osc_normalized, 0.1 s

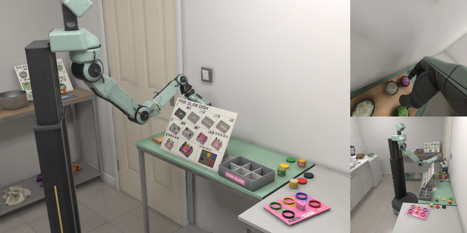R 694 307 99, 2 -1 -100, 89 -46 3, 35, tips 20 18 149, 20 93 150, 8 52 90, -13 48 80. Base. Camera 219 -1857 891, 13 93 -33, 99 -15 -4

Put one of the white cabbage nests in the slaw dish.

[0.026, 0.039, -0.067, 0.000, 0.000, 0.000, 0.40, 0.000, 0.000, 0.000, 0.000, 0.000, 0.000, 0.000, 0.000, 0.000, 0.000, 0.000, 0.000, 0.000, 0.000, 0.000]
